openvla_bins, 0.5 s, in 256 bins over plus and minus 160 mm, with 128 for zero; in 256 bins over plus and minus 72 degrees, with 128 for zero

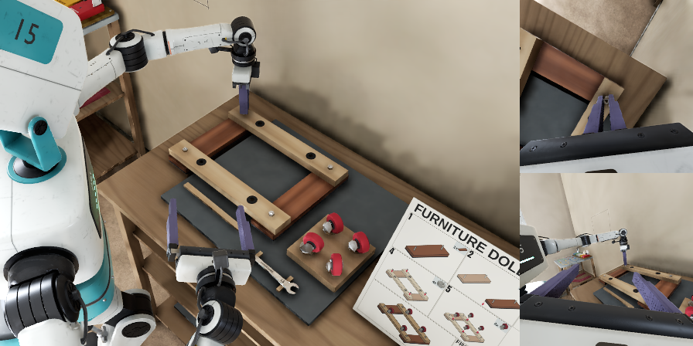R -106 75 1059, -15 -67 73, 94 12 31, 128. L -47 -196 1573, -1 69 72, 11 -72 69, 12. Base. Camera 1076, 1 -69 -73

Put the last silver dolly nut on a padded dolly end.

128 128 128 128 128 128 255 129 129 129 128 128 128 17 128 128 128
